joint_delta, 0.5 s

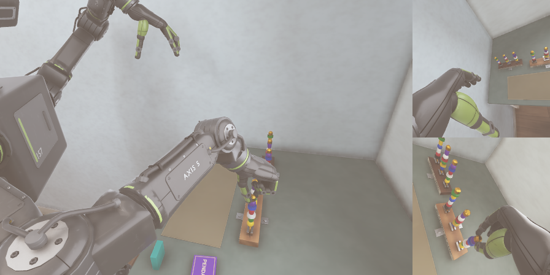R joints 85 48 -81 91 65 -65 37, 596 -222 145, 0 0 -100, 99 17 0, 3, tips 10 33 125, 19 59 126, 7 45 77, -10 41 68, -21 40 61. L joints 137 40 -89 102 -81 95 -117, 425 141 438, 0 0 -100, -100 0 0, 96, tips 15 12 123, 21 -106 124, 4 -106 125, -13 -107 122, -28 -104 102. Torso joints 375. Base. Camera 393 -632 544, 19 86 -47, 97 -24 -4

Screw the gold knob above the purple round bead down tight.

R500500500500500500501507t506495500i496506500m500500499r500500500l500500499 B500500500
